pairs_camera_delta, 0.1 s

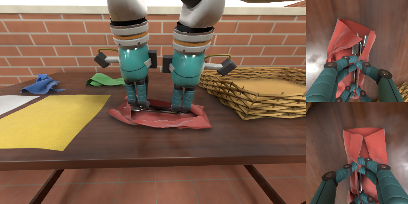R 70 8 284, 5 68 73, -15 72 -67, 0, tips 0 -6 143, 12 6 144, -12 7 145. L -27 -5 287, 6 68 73, 15 -73 67, 0, tips 0 6 143, 12 -6 145, -12 -7 145. Base. Head 0 29. Camera 177, 0 -88 -48

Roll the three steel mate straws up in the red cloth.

R: position x=-1 y=+4 z=-1 rotation rx=-2.0 ry=+0.0 rz=+0.0 grip=+1 thumb thumb_x=+0 thumb_y=+7 thumb_z=-3 index index_x=+0 index_y=-5 index_z=-2 middle middle_x=+0 middle_y=-5 middle_z=-2 | L: position x=+0 y=+9 z=-2 rotation rx=-2.0 ry=-0.2 rz=+0.4 thumb thumb_x=+0 thumb_y=-7 thumb_z=-3 index index_x=+0 index_y=+5 index_z=-2 middle middle_x=+0 middle_y=+5 middle_z=-3 | base forward=+0 left=+0 turn_left=+0.0
